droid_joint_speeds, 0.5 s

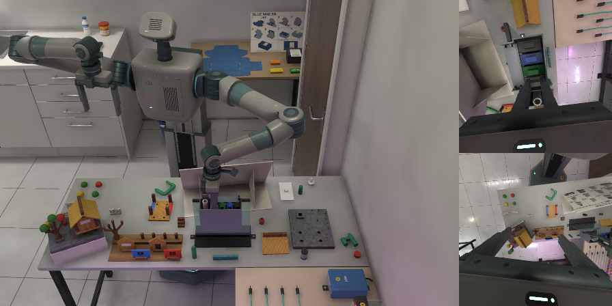R joints 129 34 -88 114 -50 97 -96, 425 -120 585, 0 0 -100, 0 100 0, 128. L joints 95 63 -102 119 -91 82 160, 510 350 250, -1 0 -100, 97 25 -1, 25. Torso joints 809. Base. Camera 1633 743 1491, -74 -22 -63, -26 96 -2

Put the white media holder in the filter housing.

[0.00, 0.00, 0.00, 0.00, 0.00, 0.00, 0.00, 0.00, 0.00, 0.00, 0.00, 0.00, 0.00, 0.00, 0.00, 0.69, 0.000, 0.000, 0.000, 0.000]
